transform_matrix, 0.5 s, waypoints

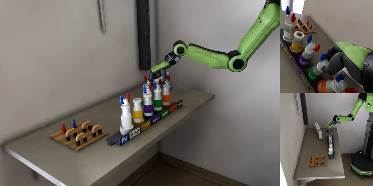R 631 -227 947, 4 1 -100, 98 -21 3, 18, tips 16 30 124, 23 64 125, 7 63 125, -10 43 56. Base. Camera 685 1010 1344, 3 -94 -33, -100 -2 -4
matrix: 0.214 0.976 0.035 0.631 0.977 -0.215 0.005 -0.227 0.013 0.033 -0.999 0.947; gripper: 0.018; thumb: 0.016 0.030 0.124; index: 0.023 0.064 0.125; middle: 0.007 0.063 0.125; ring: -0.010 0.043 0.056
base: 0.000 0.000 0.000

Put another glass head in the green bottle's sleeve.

matrix: 0.214 0.976 0.030 0.630 0.977 -0.214 0.006 -0.227 0.013 0.028 -1.000 0.947; gripper: 0.029; thumb: 0.016 0.026 0.124; index: 0.024 0.070 0.125; middle: 0.007 0.068 0.125
